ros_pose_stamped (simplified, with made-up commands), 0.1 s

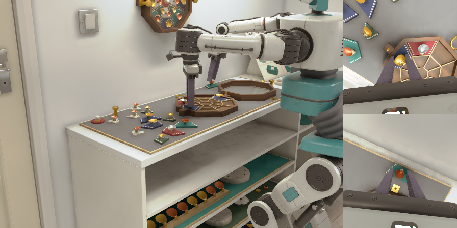R 683 -162 54, 20 6 -98, 29 -96 0, 40. L 472 229 55, -1 0 -100, 77 -63 0, 33. Base. Camera -614 1419 550, 67 -67 -32, -71 -71 -1
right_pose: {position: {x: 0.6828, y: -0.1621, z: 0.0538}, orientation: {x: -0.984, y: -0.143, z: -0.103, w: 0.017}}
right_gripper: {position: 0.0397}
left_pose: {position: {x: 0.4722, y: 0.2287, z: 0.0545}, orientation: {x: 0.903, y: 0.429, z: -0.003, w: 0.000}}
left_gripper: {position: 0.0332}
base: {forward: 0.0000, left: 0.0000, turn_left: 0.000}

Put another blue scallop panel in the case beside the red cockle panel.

right_pose: {position: {x: 0.6826, y: -0.1622, z: 0.0427}, orientation: {x: -0.984, y: -0.144, z: -0.103, w: 0.017}}
left_pose: {position: {x: 0.4721, y: 0.2282, z: 0.0486}, orientation: {x: 0.903, y: 0.429, z: -0.003, w: 0.000}}
left_gripper: {position: 0.0432}
